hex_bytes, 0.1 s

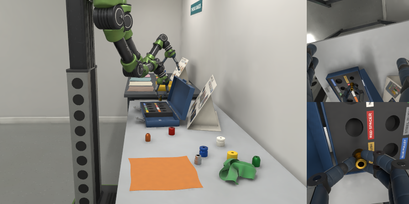R 60 435 1930, -11 99 -3, -99 -11 -12, 7, tips 0 -11 145, 12 13 145, -12 13 145. L 134 263 2193, 0 100 0, 96 1 -27, 126, tips 0 75 145, 12 -74 147, -12 -74 147. Base. Camera 1351, 0 24 97, 100 -1 0

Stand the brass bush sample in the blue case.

7F67F983F800800800FFF800800800800800800800800800800800800800800800000800800800800800800800800800800800800
